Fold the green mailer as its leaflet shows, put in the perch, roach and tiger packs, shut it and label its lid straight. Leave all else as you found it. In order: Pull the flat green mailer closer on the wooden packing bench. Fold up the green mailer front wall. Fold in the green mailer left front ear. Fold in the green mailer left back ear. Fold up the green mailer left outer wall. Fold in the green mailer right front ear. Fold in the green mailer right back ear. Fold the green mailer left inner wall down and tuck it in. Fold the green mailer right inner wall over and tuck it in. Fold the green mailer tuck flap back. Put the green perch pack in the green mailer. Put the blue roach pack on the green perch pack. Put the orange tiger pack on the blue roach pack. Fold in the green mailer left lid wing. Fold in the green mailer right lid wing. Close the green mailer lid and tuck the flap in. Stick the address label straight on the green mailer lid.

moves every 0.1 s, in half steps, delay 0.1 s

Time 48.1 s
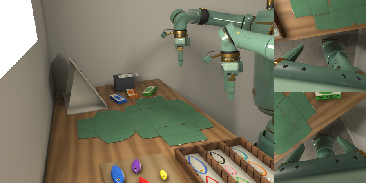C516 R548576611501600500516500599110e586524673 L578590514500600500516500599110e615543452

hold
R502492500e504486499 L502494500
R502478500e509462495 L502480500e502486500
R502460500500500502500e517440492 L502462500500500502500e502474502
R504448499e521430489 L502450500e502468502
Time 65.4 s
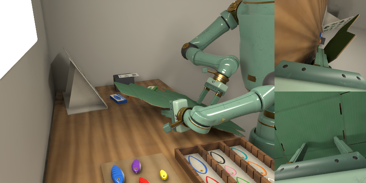C516 R565618563444581485475500597090e563566636 L516603514451517585491402515000e610574486

R441474486495500519500
R443492484493500521500
R460508489495500519500e497494492 L504500499
R479516495 L512498502
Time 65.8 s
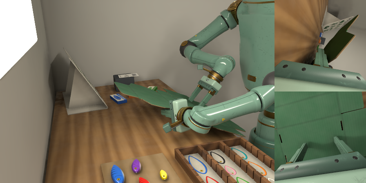C516 R555613561435574483475500597090e561563636 L516603514451517585491402515000e610574486

R494518497499500504500 L521498505
R496520501 L517500506
R498524500 L508500503
R498522500 L504500501
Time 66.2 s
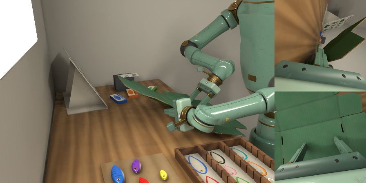C516 R552615560430569482475500597090e561563635 L519603515451518585491402515000e614576485

hold
hold
hold
L517480506504510501500
L536462509506518503500
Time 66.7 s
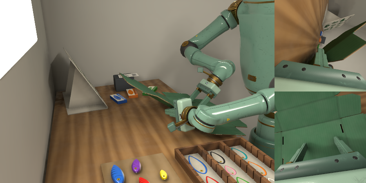C516 R552615560430569482475500597090e561563635 L520603515451518585491402515000e615577485

L548460511506520503500
L554468513504520501500
L557476514504520501500
L561482516502520502500
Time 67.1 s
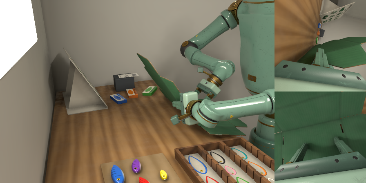C516 R552615560430569482475500597090e561563635 L529596517462514591495401512000e620578482

L561488516502516500500
L561496516502512500500
L563506515500510500500
L563514515500508500500
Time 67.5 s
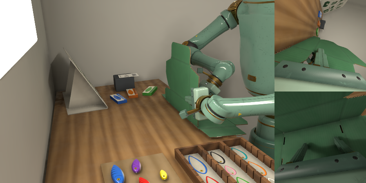C516 R552617560431570482475501597090e561563635 L541593521472512595496401512000e628581478

L561522516
L553524515
L534516509
L506504501
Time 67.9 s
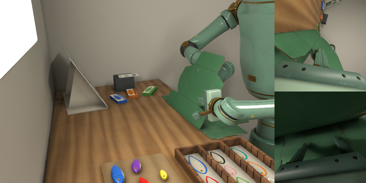C516 R552617560431570482475501597090e561563635 L553597523474513596497401512000e640584477

L469488492
L437476485
L420480479500496500500
L416494477500488500500
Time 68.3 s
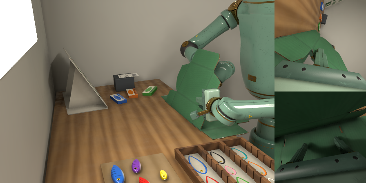C516 R552617560431570482475501597090e561563635 L549595523475512596497401512000e634583477

L416510479500482500500
L418520479498478500500
L430532476494476499500
L449534469494476497500
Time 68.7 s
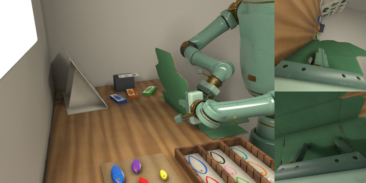C516 R552617560431570482475501597090e561563635 L534596519467512594496401511000e621579481

L487518449495482497500
L517500437
L522494455
L510498482
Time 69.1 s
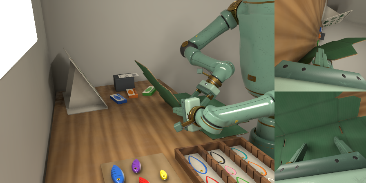C516 R552617560431570482475501597090e561563635 L528600508455515588493401513000e620577480

hold
hold
R500510502506500485500 L518496459496500501500
R500512502509500475500 L542494423490498499500
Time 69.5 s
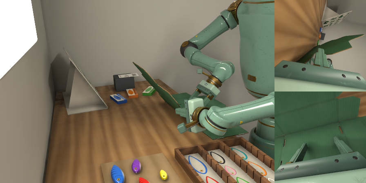C516 R552617560431570482475501597090e561563635 L529600506455515588493401514000e622577478

R498512502510500468500e484476502 L571502433482496499500
R500512502510500468500e486476500 L593510475473494498500
R500512502510502468500e488480498 L601514514471494496500
R501512504510502470500e492484499 L598514539473494498500
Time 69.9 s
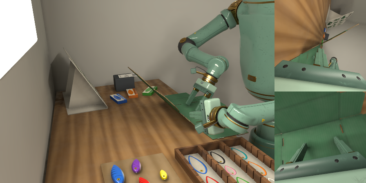C516 R552617560444581485475500597090e558558635 L540600495453525585491403523000e638578469

R501514504510502470500e494486499 L591518560478496499500e611508499
R501514504510500470500 L583518573480498499500e594508511
R501514504510500468500 L576520580482498499500
R501514504510502470500 L574520581484496498500
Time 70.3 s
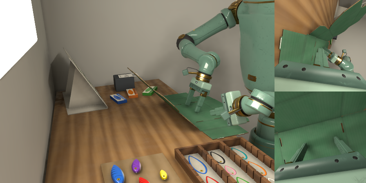C516 R552617560465593490475501597090e556554635 L562604506450543575488411543000e662580467

R501514504510502470500 L574520581484496498500
R501514504510502470500 L574520581484498498500e567506533
R501514504510502470500 L572522581486498498500e563512546
R501514504509500475500 L568524581486496498500e562516556
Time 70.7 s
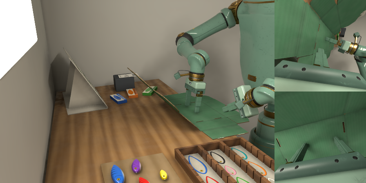C516 R551618559487599496475501597090e555552633 L578608522448553567486417554000e677580472

R501512504506500485500 L564528584488496500500e560518570
L561532586488498500500e558518583
R501510504502502500500 L559534587490498499500e557512593
L552532580490498499500e553504591
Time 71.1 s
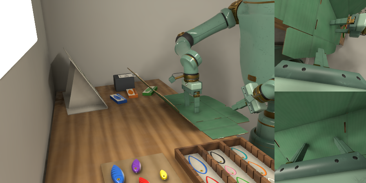C516 R551618559500600499474501597090e555552632 L592614540447559561484423561000e691584487

L533520550e532500558
Le511500521
hold
L498500500
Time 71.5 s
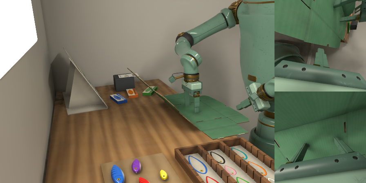C516 R552618559500600499475501597090e555552632 L600619551446562557484426565000e698584500

R501512504 L498504500
R501514504 L498524500
R501516504 L494542499500498498500
L481544495
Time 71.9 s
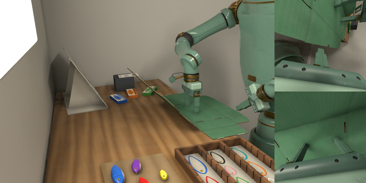C516 R552618559500600499475501597090e555552632 L599619551446562557484426565000e698584500

R501518504 L468528490
L472490490496500499500
L485454494492502497500
L485438496489506491500
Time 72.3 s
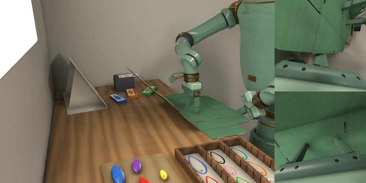C516 R552618559500600499475501597090e555552632 L595627550447563557482426565000e693587499

L473440496490512483500
L460444491491516479500
L450452489491518479500e369524462
L441464486491516477500
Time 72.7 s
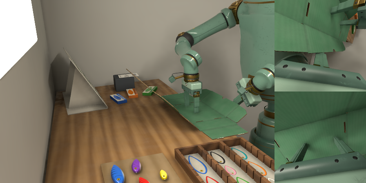C516 R551618560499600499475501597090e555552632 L591613549458572555480433572000e680592495

L437476485490516475500
L435486483495518477500
L435494481499516478500
L435508481500510486500e421486495
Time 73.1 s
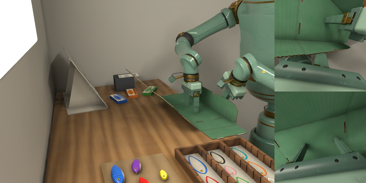C516 R551618560500600499475501597090e555552632 L579607546477580556479440578000e651591487

L439518482e453496513
L462514489
L487502494
R505518503 L516492502
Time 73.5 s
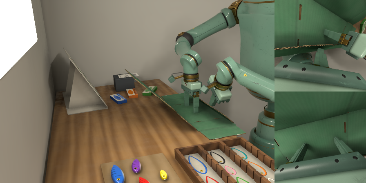C516 R551618560499600499476501597090e555552632 L569609543486581557479441578000e639589487

L540482509498498502500
L559488514499492510500e563514501
L561500518499486518500e596524523
L561512520503484522500e622522537
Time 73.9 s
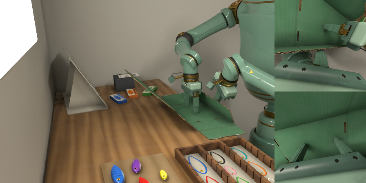C516 R551618560500600499476501597090e555552632 L576607545481581556479441578000e646590486

L555518519507484521500e627510543
L536514509506490513500e587504530
L512504502501496506500e534500511
hold
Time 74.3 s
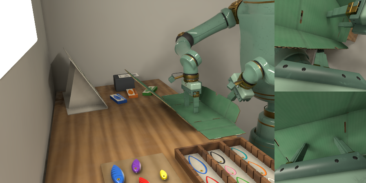C516 R551618560499600499476501597090e555552632 L587610548465575555480436574000e669593493

hold
R505514503 L506506471499506494500
L510512442498510488500
R505512503 L510512430498512486500
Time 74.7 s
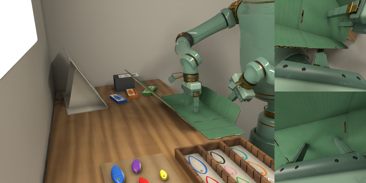C516 R551618560499600499476501597090e555552631 L587610546466576555480437575000e669592490

L512512430498512486500e496470440
L512512430498512486500e496470446
L510512430498512486500e495468448
L497504434498510488500e483470452
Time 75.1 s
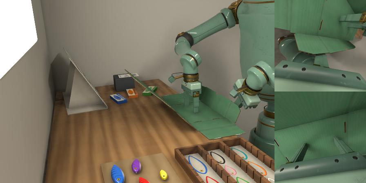C516 R551618560500600499476501597090e555552632 L590613531478580557481440577000e668586477

L482496442499506492500
L462488457499504496500
L444482476500502498500
L435480497
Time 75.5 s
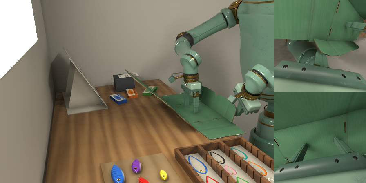C516 R551618560499600499476501597090e555552632 L586612519486581557481441578000e663581469

L436482519e429510514
L449482539e439514525
L465484555e451514527
L487488564e469514527
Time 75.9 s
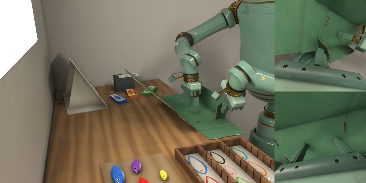C516 R551618560500600499476501597090e555552632 L574608522487581557481441579000e648582471

L505496568e488518528
L521506566e506522531
L528514559
L521512537
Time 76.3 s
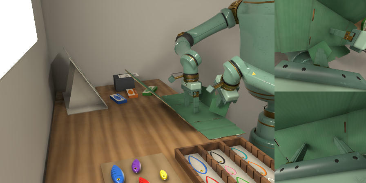C516 R551618560500600499476501597090e555552632 L574608535487581557481441579000e644585476

L505504509
L481494468
L466486432
L482490412e506474459
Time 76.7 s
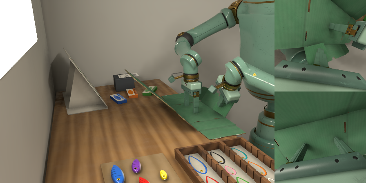C516 R551618560500600499476501597090e555552632 L575609537486581557481441579000e645586478

L501498407e529476460
L487492411508500503500e518478467
L456480415517500504500e489480477
L438474420521500505500e466482485
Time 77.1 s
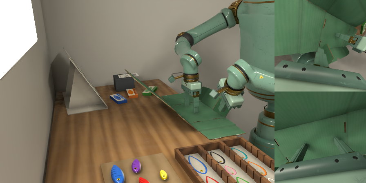C516 R551618560499600499476501597090e555552632 L572607518486579559482439577000e648580469

L439474428521500505500
L461484455513500504500
L486494484
L500500500500498500500
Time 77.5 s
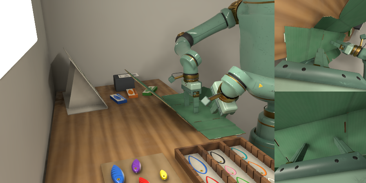C516 R551618560500600499476501597090e555552632 L561602504484570570484428568000e641577467

hold
L494500497500500500500
L461504481506500501500
L425508468512500502500
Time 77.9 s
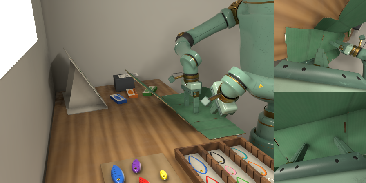C516 R551618560500600499476501597090e555552632 L561602504483570570484428568000e640577467

L404514467515500504500
L397520474515500504500e393478543
L403528487511498505500e394470551
L411534502508498503500e398456551
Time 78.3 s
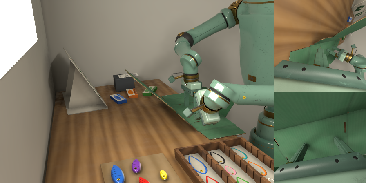C516 R551618560500600499476501597090e555552632 L545604498483562576485422561000e622573472

L436544531505498503500e424468549
L464554560e462498548
L503532548e517532520
L539492517e563552485
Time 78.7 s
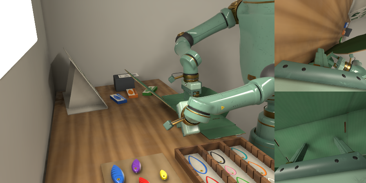C516 R551618560500600499476501597090e555551632 L529614503481557580487418555000e605567483

L559468504493500505500
L563462515487500510500
L555466535479500511500
L543472548473500512500
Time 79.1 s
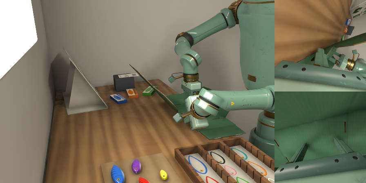C516 R551618560500600499476501597090e555552632 L538610506478561576489421560000e621577479

L524480559470498514500
L505488566468496515500
L483496565469494510500e487514534
L466506561473494506500
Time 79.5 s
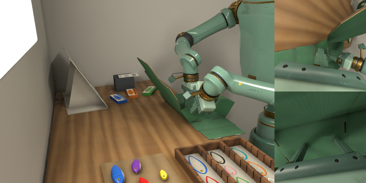C516 R551618560500600499476501597090e555552632 L544605518470574561495435576000e630582478

L455520553480496503500
L454532543488498500500
L467526527494500499500
hold
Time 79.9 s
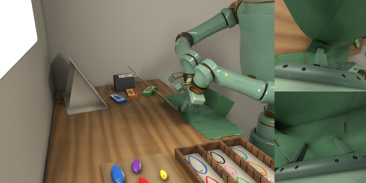C516 R551618560500600499476501597090e555552632 L536609529467581547494448585000e622583488

L515492490
L537476477
L541472462
L533478451
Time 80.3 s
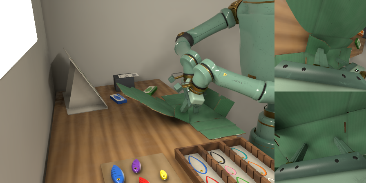C516 R551618560500600499476501597090e555552632 L538608528466582546494449586000e624583486

L524488440e525494464
L515492435e522492469
L508496454
L501498482
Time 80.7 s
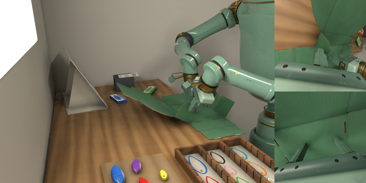C516 R551618560500600499476501597090e555552632 L543605516466582547494449586000e629581478

hold
hold
L500500500
L502500498
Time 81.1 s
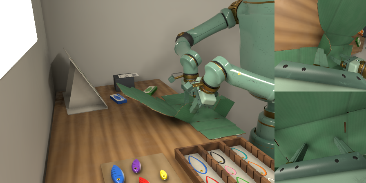C516 R551618560500600499476501597090e555552632 L543604514467582547494449586000e630581477

L526502480505494503500
L555506458509488507500
L575508445511486509500
L579508444513486508500e615508482
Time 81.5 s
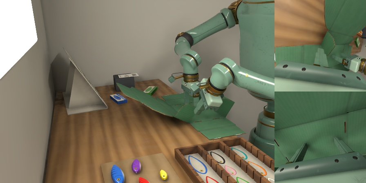C516 R551618560500600499476501597090e555552632 L549605509463580548491446584000e638582474

L578508449513486508500e612504492
L580508448511488507500e611498497
L582508448511490507500
L580510450511490507500
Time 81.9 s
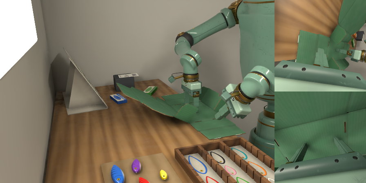C516 R551618560500600499476501597090e555552632 L566606497453573550487438578000e662582471

L576518453511490507500
L571530456511490507500e580498535
L546556467509492505500e547514548
L518582483505494503500e511528551
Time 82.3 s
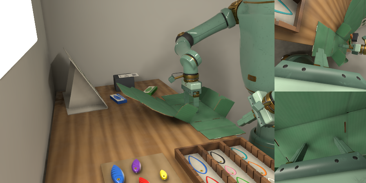C516 R551618560500600499476501597090e555552632 L580609488446567551485433572000e682580475

L494582513502496502500e489534550
L483566539502498502500e483534549
L485514538e491516525
L495458521e505494491
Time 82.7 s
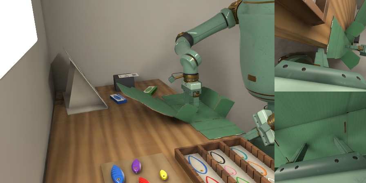C516 R551618560500600499476501597090e555552632 L583626489443563552484429569000e682587485

L498426512e510482472
L497420519e506482469
L488422528e494486471
L480428533e482490470
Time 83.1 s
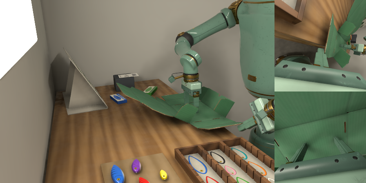C516 R551618560500600499476501597090e555552632 L582614492442564551484429569000e683584482

L473432538e470492472
L470438543500500500500e462496475
L465446549e453502482
L463456556e446508491
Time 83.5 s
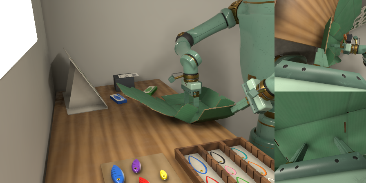C516 R551618560500600499476501597090e555552632 L577599500443564551483430569000e678583476

L463470564e442516504
L461482570e442522516
L466494573e448526530
L475504578e459528542
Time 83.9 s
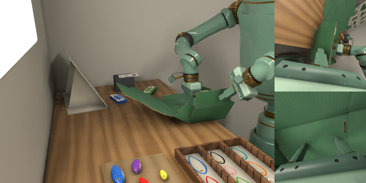C516 R551618560500600499476501597090e555552632 L569592513443564551483430569000e666586476

L481512579e467530551
L483514577e471526555
L489510552e481518539
L497502519e494506515
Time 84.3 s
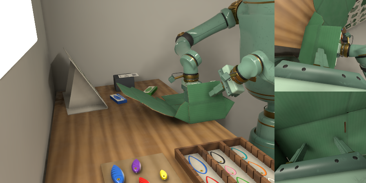C516 R551618560500600499476501597090e555552632 L564594530442564551483429569000e658592486

L507494477e510492482
L514486441e522478455
L519484421e530470443
L519486417e533468447
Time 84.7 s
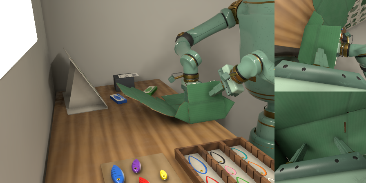C516 R551618560500600499476501597090e555552632 L565594529442564551484429569000e660590483

L519494417e538468454
L519502419e539470464
L519520421e540478480
L516534427e535488493
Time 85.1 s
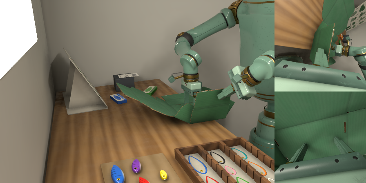C516 R551618560500600499476501597090e555552632 L569591509442563552484429569000e667584474

L511528452e522496499
L505512481
hold
hold
